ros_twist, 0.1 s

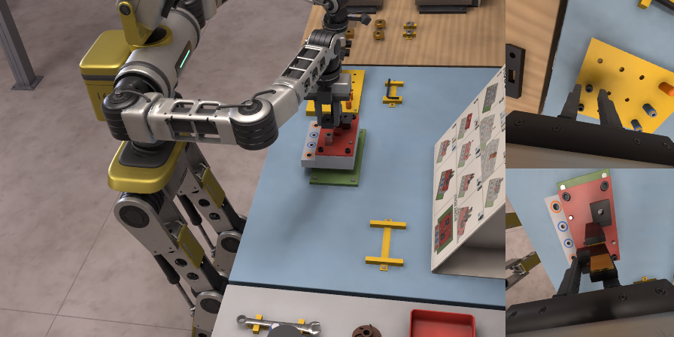R 444 5 1025, 0 0 -100, 100 0 0, 29. L 415 392 931, -1 0 -100, 14 -99 0, 28. Base. Camera 670 -1291 2017, -24 72 -65, 97 22 -12

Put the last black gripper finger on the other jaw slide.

right_twist: {linear: {x: 0.001, y: -0.001, z: -0.059}, angular: {x: 0.00, y: 0.00, z: 0.00}}
right_gripper: {position: 0.019}
left_twist: {linear: {x: 0.000, y: 0.000, z: 0.000}, angular: {x: 0.00, y: 0.00, z: 0.00}}
left_gripper: {position: 0.028}
cmd_vel: {linear: {x: 0.000, y: 0.000}, angular: {z: 0.00}}
